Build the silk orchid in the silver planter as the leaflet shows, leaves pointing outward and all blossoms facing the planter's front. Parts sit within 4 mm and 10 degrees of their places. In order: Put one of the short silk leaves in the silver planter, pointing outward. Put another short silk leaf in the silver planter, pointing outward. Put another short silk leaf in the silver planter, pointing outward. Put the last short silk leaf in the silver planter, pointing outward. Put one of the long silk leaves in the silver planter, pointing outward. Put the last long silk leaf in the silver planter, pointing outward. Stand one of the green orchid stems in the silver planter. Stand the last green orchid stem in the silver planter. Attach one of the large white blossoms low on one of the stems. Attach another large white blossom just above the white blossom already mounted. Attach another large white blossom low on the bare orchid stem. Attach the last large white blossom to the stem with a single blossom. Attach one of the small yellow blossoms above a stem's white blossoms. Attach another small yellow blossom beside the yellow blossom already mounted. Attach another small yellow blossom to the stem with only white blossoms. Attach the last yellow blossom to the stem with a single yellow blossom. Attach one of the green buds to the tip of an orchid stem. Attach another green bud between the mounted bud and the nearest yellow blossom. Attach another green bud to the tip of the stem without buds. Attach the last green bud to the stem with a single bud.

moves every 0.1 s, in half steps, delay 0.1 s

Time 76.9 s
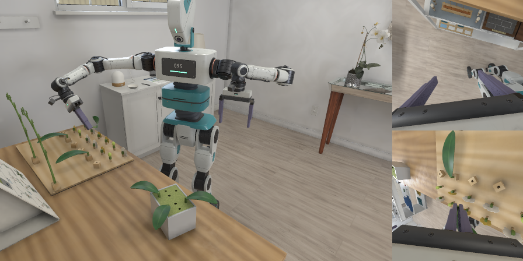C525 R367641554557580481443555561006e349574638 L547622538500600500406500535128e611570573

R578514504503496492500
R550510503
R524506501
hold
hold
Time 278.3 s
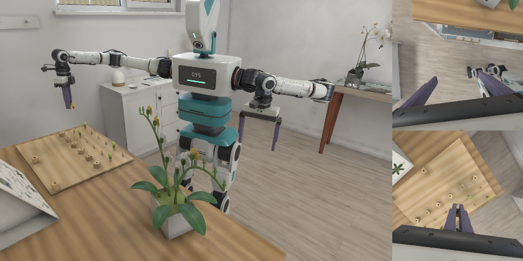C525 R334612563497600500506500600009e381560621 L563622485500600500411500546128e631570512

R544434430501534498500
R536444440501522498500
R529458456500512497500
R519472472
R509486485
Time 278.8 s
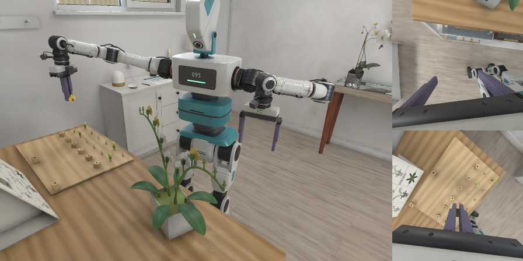C525 R343598549499600501525499597009e381553610 L563622485500600500411500546128e631570512

R502496494
hold
hold
B500500502
B501500508
B503500516
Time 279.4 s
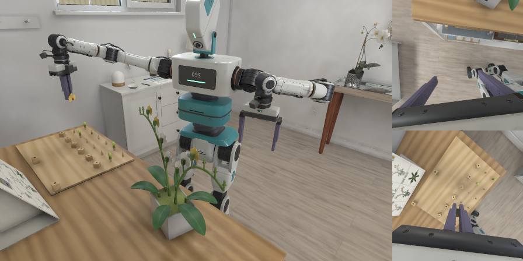C525 R344598548499600501525500597009e381553608 L564622485500600500411500546128e632570513

B504500525
R501500496 B506500533
L502500501 B507500541
B508501548
B509501555
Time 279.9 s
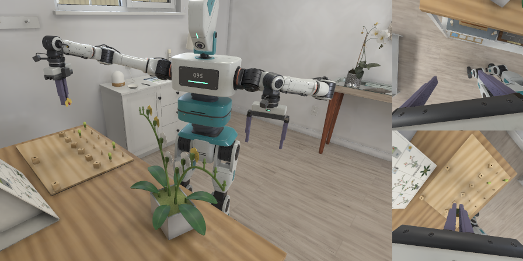C525 R349598524499600501513499599009e378552586 L574622489500600500406500535128e640571526

B510500561
R501500498 B511500566
L500500500 B512501571
R501500498 B512501575
B513501578
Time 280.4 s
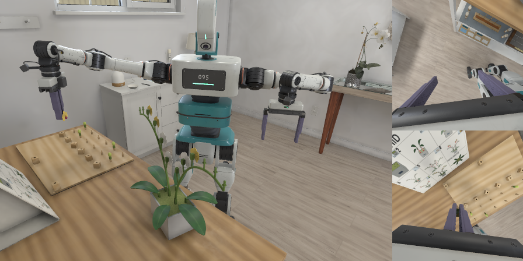C525 R368598479499600501488499599009e381552545 L595622501500600500401500510128e650571555

L502500501 B513501580
B514501581
B514501581
B513501581
B513501580
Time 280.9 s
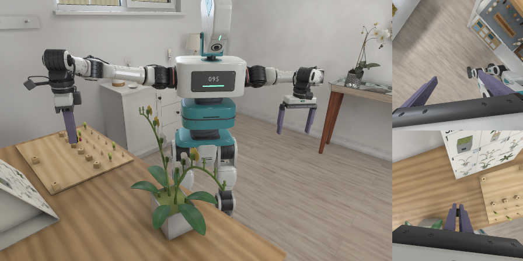C525 R406598432499600500458499591009e398552499 L616622522500600500402500480128e651571590

B513501577
B512501574
B511501570
B511501565
B510500559
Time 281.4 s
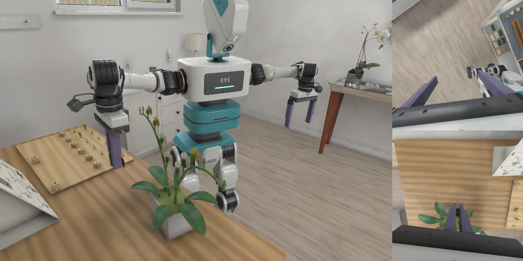C525 R452598401499600500434499575009e425552464 L628622547500600500412500453128e643571621

B509500553
B508500546
R497498500498500499500 B506500539
B505500532
R497500500 L498500499 B504500523
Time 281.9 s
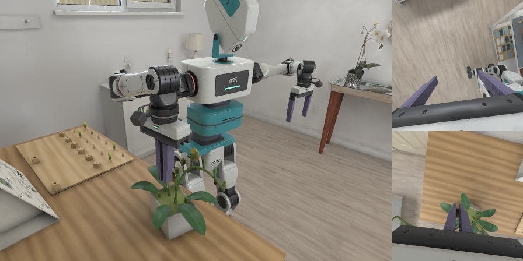C525 R485598389499600499422500562009e445553447 L632622564500600500422500438128e634571638

L500500497 B503500514
R497500500 B501500506
hold
R499500502
hold
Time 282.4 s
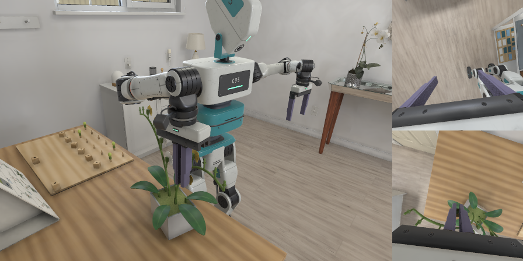C525 R491598387499600499420500559009e448553445 L632622567500600500424500435128e633570641

hold
R508492483500502500500
R517482468500506500500
R523462457500514500500
R525444458499522502500
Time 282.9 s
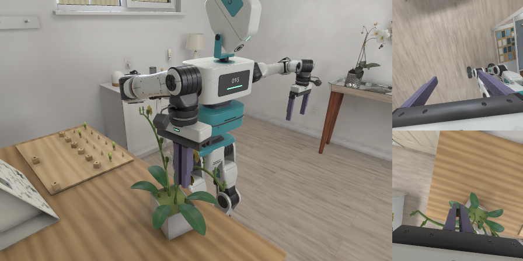C525 R494595382499600500422500562009e457549442 L632622567500600500424500435128e633570640

R527428478499526502500
R531424499499526502500
R534434524500524500500
R539454545500524500500
R537478551500520500500e477486510
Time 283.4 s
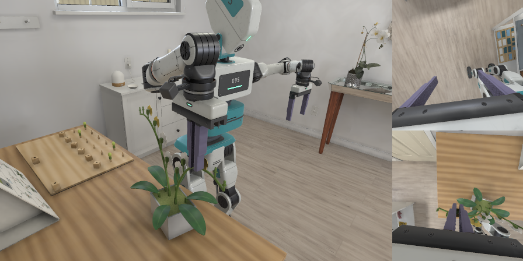C525 R503577382499600500438500579009e469540442 L633622567500600500424500435128e633570640

R529498548501516498500e473488509
R517510531503510500500e480496507
R506514515503504500500e488500503
hold
hold
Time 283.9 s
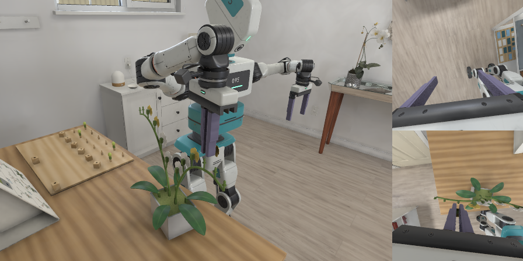C525 R508577390499600500447499585009e464539443 L632622567500600500424500435128e633570640

hold
hold
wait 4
R498500499
R495502496
R492502494
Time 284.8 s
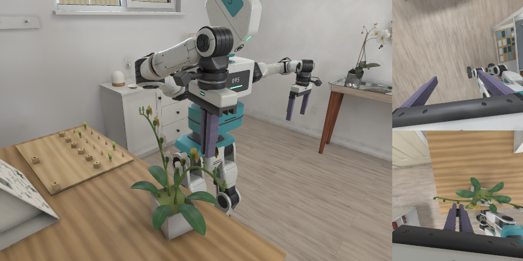C525 R507577390499600500447499585009e464539443 L632622567500600500424500435128e633570641

R489502494
R489502494
R489502494
R492504494
R492506494
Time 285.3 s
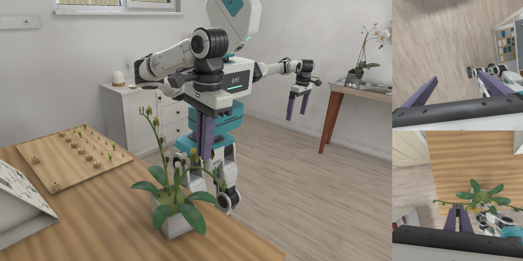C525 R505578388499600501447499585009e463540443 L632622567500600500424500435128e633570641

R494508495
R497510498
R500510500
R500508500
R500506500
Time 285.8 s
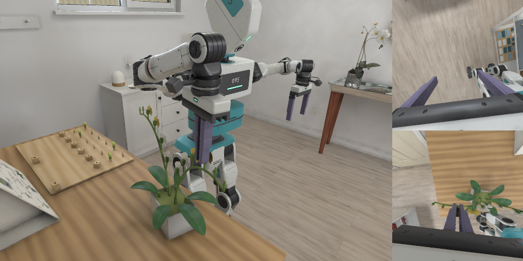C525 R504580388499600500447499585009e462541443 L632622567500600500424500435128e633570641

R499508502
R499510502
R500508500
hold
hold
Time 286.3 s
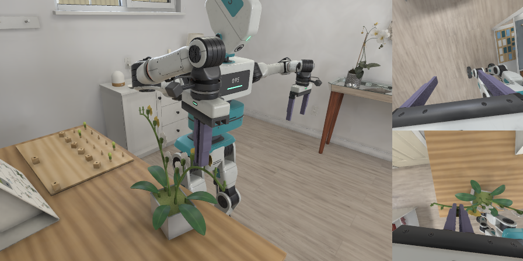C525 R504582388499600500447499585009e461542443 L632622567500600500424500435128e633570641

hold
hold
hold
R498500499
hold
hold
R500500500500500500510
R500500500500500500507
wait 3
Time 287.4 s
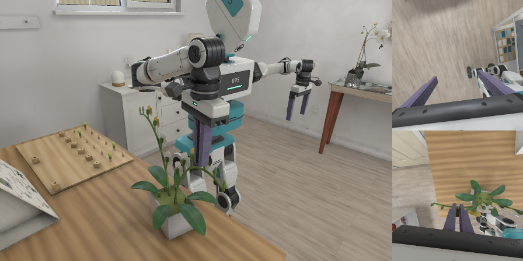C525 R504582388499600500447499585016e461542443 L632622567500600500424500435128e633570641

hold
hold
R497490500
R494472498
R492458494
R492452494
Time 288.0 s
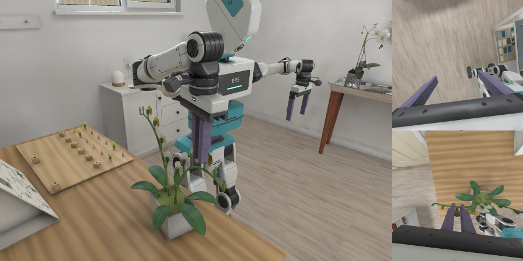C525 R503577387499600500447499585016e464539443 L632622567500600500424500435128e633570641

R502456507500492500500
R519464525500478500520e506474512
R535476550500464500500e485476516
R545490573500454500500e468484518
R540512586500450500500e453500515
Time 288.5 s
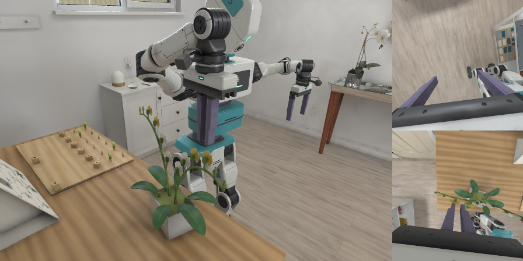C525 R509569397499600500427500569016e463533447 L633622567500600500424500435128e633570640

R528530592500446500500e446518511
R507542586501448498500e441530508
R487548573501456498500
R479544554501468498500
R478536536503484500500
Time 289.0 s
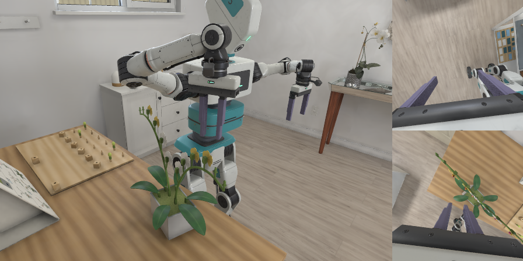C525 R509579418500600498405500533036e447541449 L632622567500600500424500435128e633570641

R485522519503494500500
hold
hold
R500500500
B500500498
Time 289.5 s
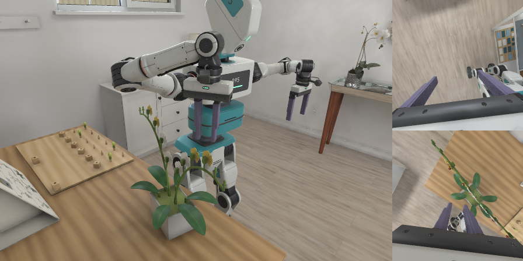C525 R507582420500600499405500530036e444544449 L632622567500600500424500435128e633570641

B499500492
B499500484
B499500476
R497500500 B498500469
L500500497 B497500461
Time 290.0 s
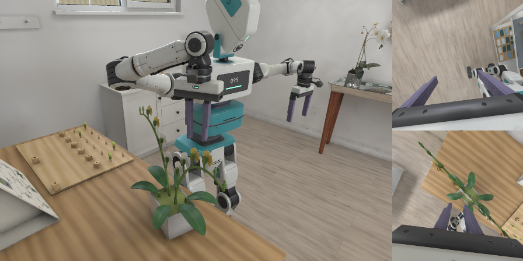C525 R497582422500600499407500537036e436544455 L632622559500600500420500440128e638570633

B497500454
B497500448
B497500442
B496500437
R497500500 B495501432
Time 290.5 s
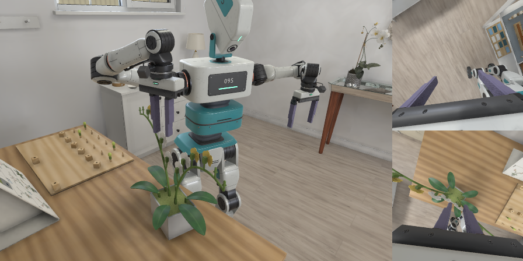C525 R468582431500600499417500555036e415544476 L628622537500600500409500458128e649570608

B495501428
L500500500 B496500424
B496500421
B495500419
B494500418
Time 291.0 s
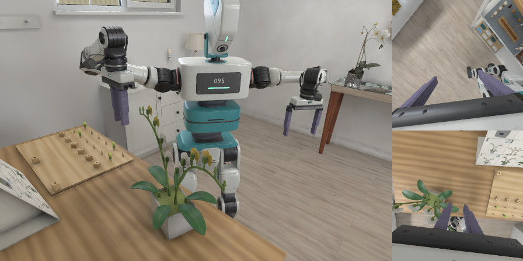C525 R430582453500600499436500577036e393544512 L615622509500600500401500486128e655570570

R500500503 B495501418
B495501418
B495500419
B495500421
B495500424
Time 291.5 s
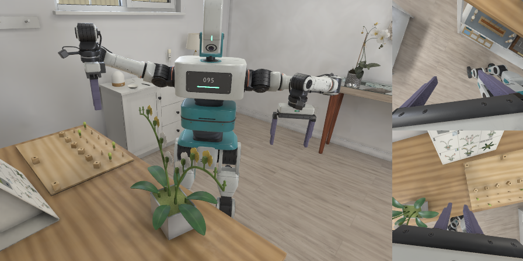C525 R400582489499600499463500593036e383544556 L593622484500600500402500517128e650570530

B496501427
B496501431
B496500436
B496500441
R500500500 B497500447
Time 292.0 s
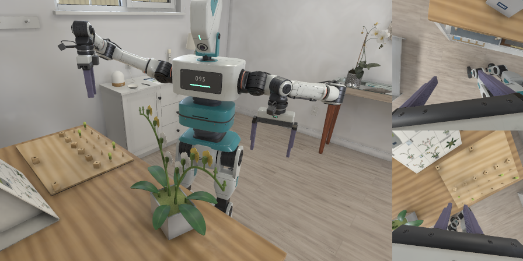C525 R384582523499600500488500599036e384544593 L569622470500600500409500542128e636570500

B497500453
B498500460
R500500497 B498500467
B498500475
L503500500 B499500483
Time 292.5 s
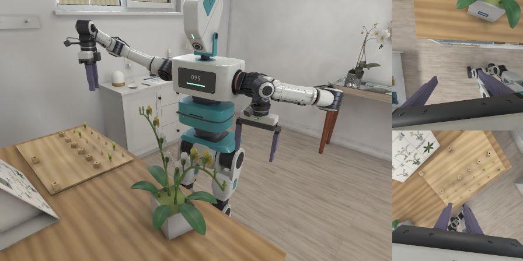C525 R379582544499600500502500600036e390544612 L555622465500600500416500554128e626570485

B500500491
R501500498
hold
hold
hold
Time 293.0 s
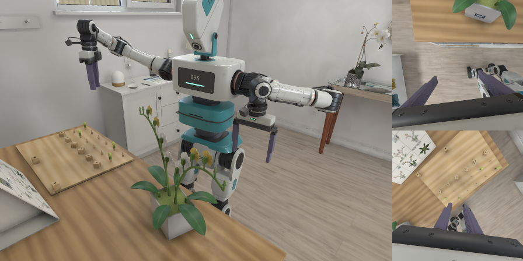C525 R379582546499600500504500600036e390544614 L553622464500600500417500556128e624570483

hold
R503520500500498500500
R506544499500494500500
R507570500500482500500
R510592500500468500500
R513610500500456500500
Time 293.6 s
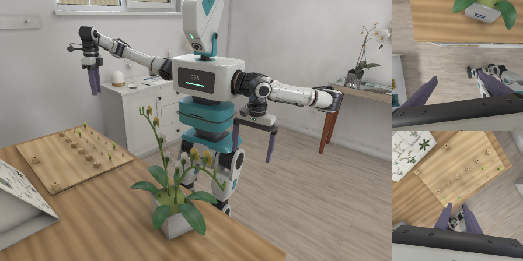C525 R380594546499600500494500600036e389550617 L553622464500600500417500556128e624570483

R514622501498446499500
R516628499498442499500e500536523
R516628502499444502500
R516620502499446502500
R513612503498452499500
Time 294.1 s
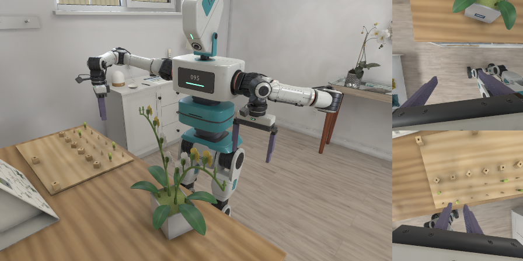C525 R384628546499600500446499584036e388560621 L553622464500600500417500556128e624570483

R509592505498466499500
R509568505498482499500
R506542502499492502500
R502522501499498502500
R500508500
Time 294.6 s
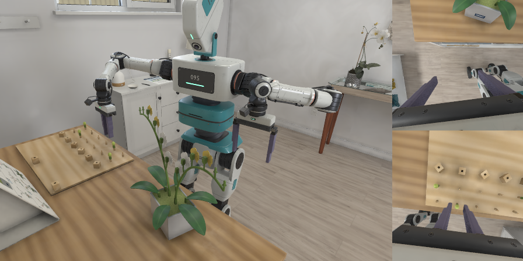C525 R387647547499600499428500569036e388564621 L553622464500600500417500556128e624570483

R499502502
hold
R500500500
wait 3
R500500497
hold
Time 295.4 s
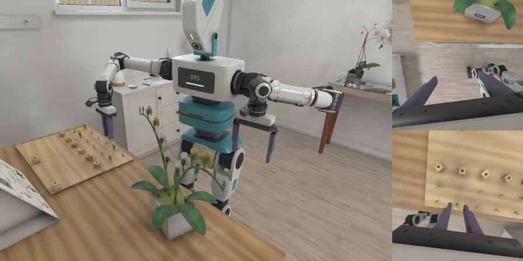C525 R386648547499600499428500570036e388564621 L553622464500600500417500556128e624570483

hold
hold
R504516505501500498500
R507534508
R508550509e497520498
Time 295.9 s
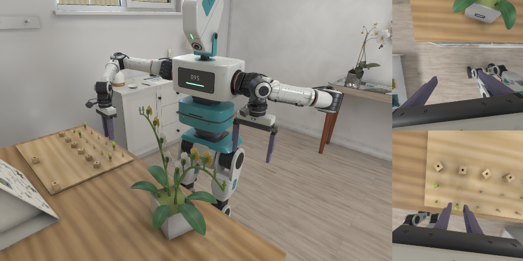C525 R387652547500600499428500570036e388565620 L553622464500600500417500556128e624570483

R508556509501498498500
R507548508
R503530502
R502514501
hold
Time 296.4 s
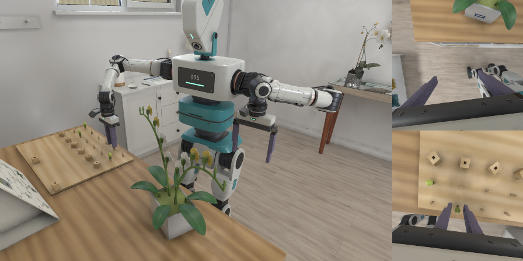C525 R388662549501600500428500569036e387568619 L553622464500600500417500556128e624570483

hold
R500500500500500500464
hold
hold
hold
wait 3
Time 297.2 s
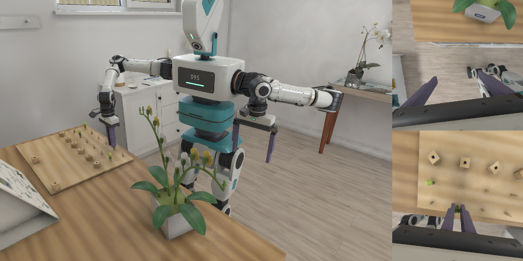C525 R388662549501600500428500569016e387568619 L553622464500600500417500556128e624570483

hold
R500480500
R500460500
R504442498
R509430492502502501500
R520418480500504500500
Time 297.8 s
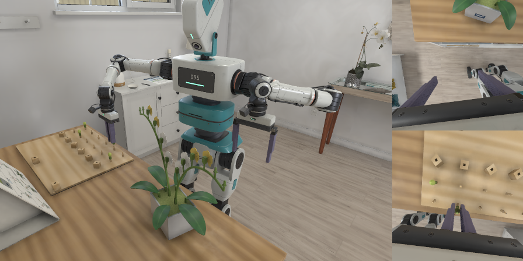C525 R389652549500600500428500569016e388566622 L553622464500600500417500556128e624570483

R530410470501504498500
R539412462501504498500
R544416456500506500500e491460453
R549420452500506500500e492454448
R552424449501506498500e494454440
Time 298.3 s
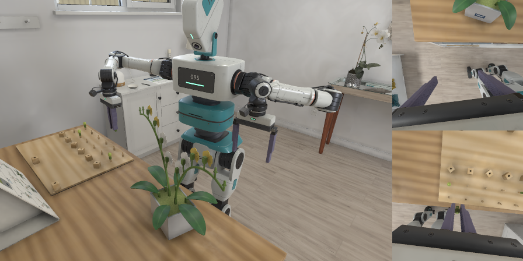C525 R399629539500600499431500573016e386557612 L553622464500600500417500556128e624570483

R554428446500506497500e497456435
R556430444498506499500e503452434
R556430444498506499500e508450433
R557430443498506499500e515448431
R557432443498504499500
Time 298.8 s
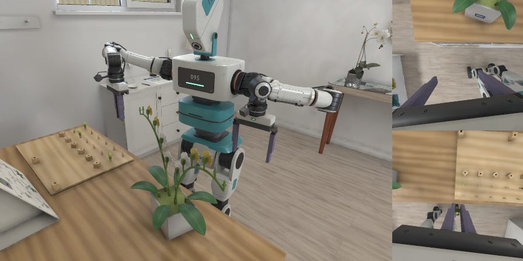C525 R414609524501600499436501577016e388544593 L553622464500600500417500556128e624570483

R557434443498504499500
R560436442498506499500
R559436440498506499500
R559438440500506500500
R559438440498506499500
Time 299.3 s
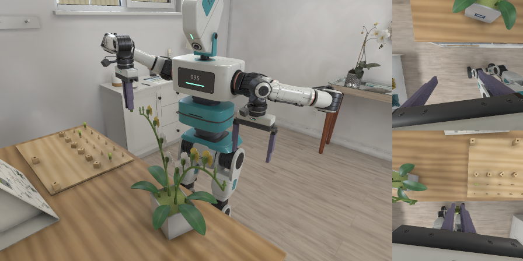C525 R430591508501600499440502580016e397532573 L553622464500600500417500556128e624570483

R559442437498508499500
R556448437498508499500
R547460445497506500500e552470449
R535474454497504500500
R518490471498504499500
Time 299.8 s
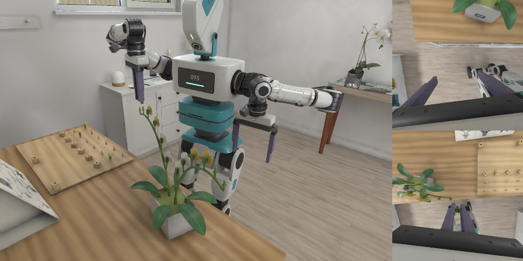C525 R445577492501600498445502583016e411524558 L553622464500600500417500556128e624570483

R505504484
hold
R498504499
hold
R500500500
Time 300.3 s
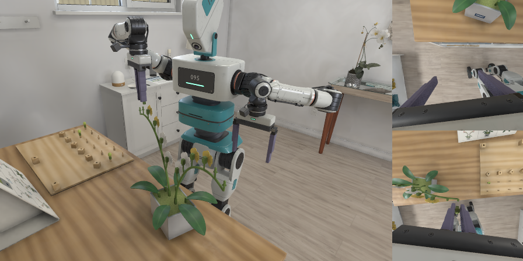C525 R447577489502600498446503584016e412524556 L553622464500600500417500556128e624570483

hold
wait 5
R497500498
R494500495
R491502495
R491502495
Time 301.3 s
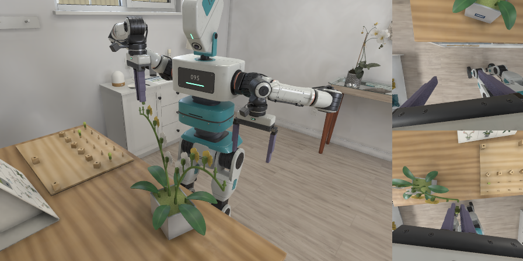C525 R445577489502600498446503584016e412524556 L553622464500600500417500556128e624570483

R491500495
R492500494
R492502494
R492502494
R494504495
